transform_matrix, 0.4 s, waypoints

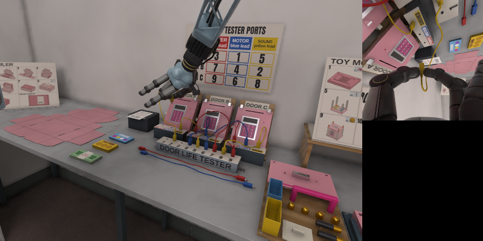R 570 632 200, -21 58 -78, -94 -34 -1, 5, tips 0 -17 157, 30 127 155, 0 11 160, -30 126 156. Base. Camera 375 -188 402, 27 90 -34, 96 -27 5
matrix: 0.273 -0.939 -0.209 0.570 -0.736 -0.343 0.583 0.632 -0.620 -0.005 -0.785 0.200; gripper: 0.005; thumb: 0.000 -0.017 0.157; index: 0.030 0.127 0.155; middle: 0.000 0.011 0.160; ring: -0.030 0.126 0.156
base: 0.000 0.000 0.000

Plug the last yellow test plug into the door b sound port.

matrix: 0.230 -0.953 -0.198 0.629 -0.738 -0.303 0.603 0.570 -0.635 0.007 -0.773 0.230; gripper: 0.000; thumb: 0.000 -0.004 0.149; middle: 0.000 -0.012 0.144
